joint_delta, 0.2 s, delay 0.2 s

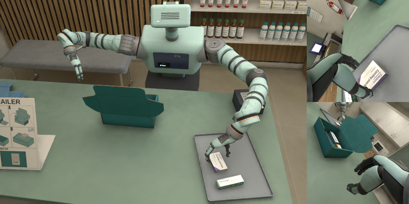R joints -33 69 79 123 140 -83 5, 357 -434 132, 22 13 -97, 84 48 25, 35, tips 13 15 104, 18 63 105, 4 63 105. L joints 98 60 -65 59 135 -77 -34, 712 243 50, 16 6 -98, -36 93 0, 66, tips 12 0 104, 18 -78 106, 3 -79 105. Torso joints 115. Base. Camera 1428 129 967, -73 -14 -67, -15 99 -4

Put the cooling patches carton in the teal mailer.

R500500500500500500500501t500500500m500501500 L466495505511479534481499t500500500i500500500m500500500 B500500500
